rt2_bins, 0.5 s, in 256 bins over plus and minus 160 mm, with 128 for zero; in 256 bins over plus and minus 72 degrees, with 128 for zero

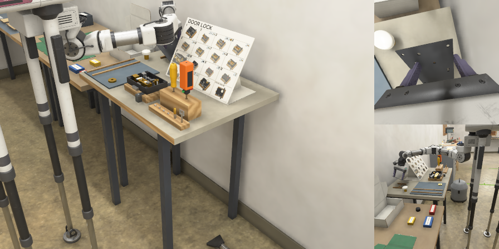R 850 169 977, 29 28 -92, 96 -7 28, 80. Base. Camera -352 -1497 1691, 53 68 -51, 79 -62 0

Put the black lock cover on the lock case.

0 116 110 162 151 116 126 91 128 128 128
